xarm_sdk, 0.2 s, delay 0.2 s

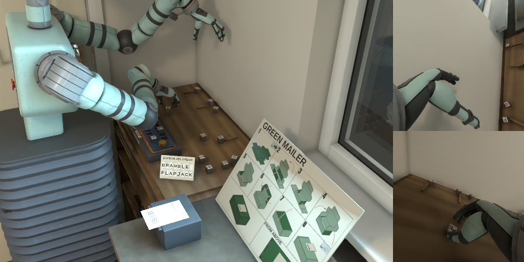R 458 152 51, 12 32 -94, 94 -35 0, 28, tips 12 19 105, 20 59 105, 5 60 105. L 597 77 335, 18 12 -98, -81 58 -7, 81, tips 12 10 103, 20 -89 104, 5 -89 105. Base. Camera -42 -1314 933, 33 77 -55, 92 -39 0
right.set_servo_cartesian([458.3, 151.8, 51.3, -179.9, -20.0, 69.6])
right.set_gripper_position(292)
right.move_thumb(12.5, 19.2, 104.7)
right.move_index(20.4, 59.5, 105.3)
right.move_middle(4.9, 59.5, 105.2)
left.set_servo_cartesian([597.3, 76.7, 334.7, -175.7, 11.7, -124.5])
left.set_gripper_position(850)
left.move_thumb(12.4, 10.0, 103.4)
left.move_index(20.2, -88.7, 104.5)
left.move_middle(5.1, -89.2, 105.4)
base.move(0.0, 0.0, 0.0)

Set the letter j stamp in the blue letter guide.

right.set_servo_cartesian([458.0, 151.8, 34.6, -180.0, -19.9, 69.6])
right.set_gripper_position(13)
right.move_thumb(12.5, 29.0, 104.7)
right.move_index(20.4, 50.8, 105.3)
right.move_middle(4.9, 50.8, 105.2)
left.set_servo_cartesian([597.2, 76.6, 334.7, -175.7, 11.7, -124.5])
left.move_thumb(12.5, 10.1, 103.7)
left.move_index(20.3, -88.9, 104.5)
left.move_middle(5.1, -90.0, 105.3)
base.move(0.0, 0.1, 0.0)
